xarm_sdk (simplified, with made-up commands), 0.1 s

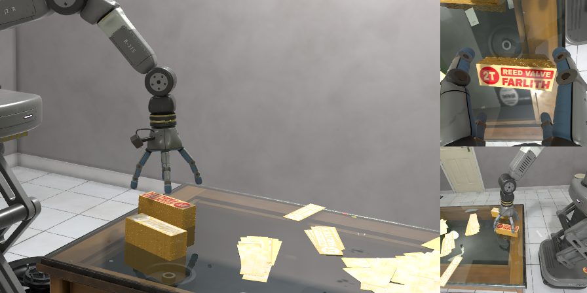R 497 124 89, 12 -3 -99, -52 85 -9, 126, tips 0 -73 123, 73 0 123, 0 73 123, -72 0 123. Camera 1223 -1218 554, -40 89 -24, 91 42 6
arm.set_servo_cartesian([497.3, 124.4, 89.3, -174.7, 5.0, -148.1])
arm.set_gripper_position(850)
arm.move_thumb(0.0, -72.6, 122.9)
arm.move_index(72.8, 0.0, 123.2)
arm.move_middle(0.0, 72.7, 122.8)
arm.move_ring(-72.2, 0.0, 122.9)

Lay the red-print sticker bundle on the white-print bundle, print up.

arm.set_servo_cartesian([499.4, 123.4, 66.5, -174.6, 5.4, -148.6])
arm.set_gripper_position(721)
arm.move_thumb(0.0, -59.5, 123.0)
arm.move_index(60.5, 0.0, 123.3)
arm.move_middle(0.0, 59.4, 123.0)
arm.move_ring(-58.9, 0.0, 123.0)
